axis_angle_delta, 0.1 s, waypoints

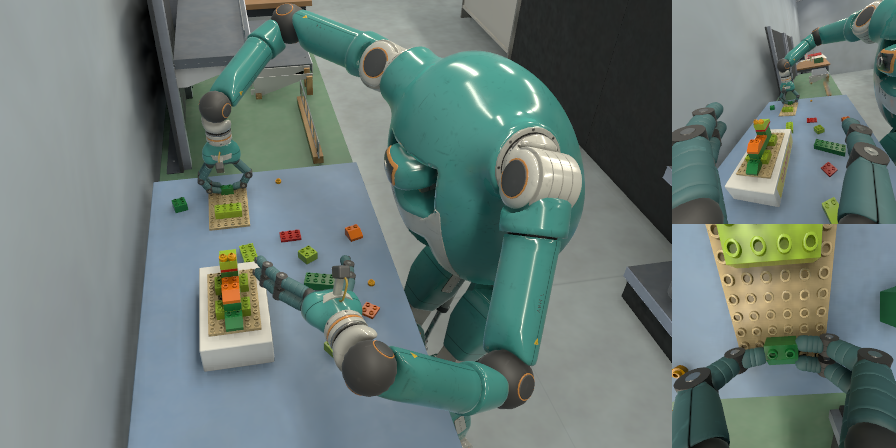R 413 -415 12, 0 -1 -100, 96 -30 0, 26, tips 0 -24 129, 12 19 130, -12 19 130. L 445 163 245, -5 -100 -7, -97 6 -25, 126, tips 0 75 145, 12 -74 147, -12 -74 147. Base. Camera 717 828 907, -34 -70 -63, -90 44 0

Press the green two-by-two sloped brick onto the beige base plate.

right position: 0.0 0.0 -0.1; rotation: 0.70 0.26 -0.67 0.8; gripper: 3.0; thumb: 0.0 -0.3 0.0; index: 0.0 0.2 0.0; middle: 0.0 0.2 0.0
left position: 0.0 0.0 0.0
base: 0.0 0.0 0.0
